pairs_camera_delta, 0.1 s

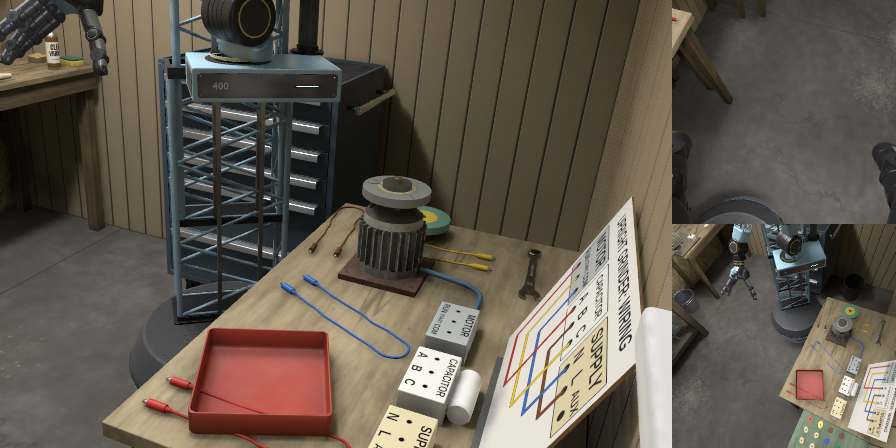R -519 -303 1172, -16 96 -22, -98 -14 12, 152, tips 0 -93 176, 30 117 163, 0 90 178, -30 117 163. Base. Camera 575, 7 -91 -40

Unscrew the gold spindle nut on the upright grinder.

position x=+10 y=+5 z=-9 rotation rx=+0.6 ry=-1.1 rz=-1.0 thumb thumb_x=+0 thumb_y=+0 thumb_z=+0 index index_x=+0 index_y=+4 index_z=-4 ring ring_x=+0 ring_y=+4 ring_z=-4 | base forward=+0 left=+0 turn_left=+0.0
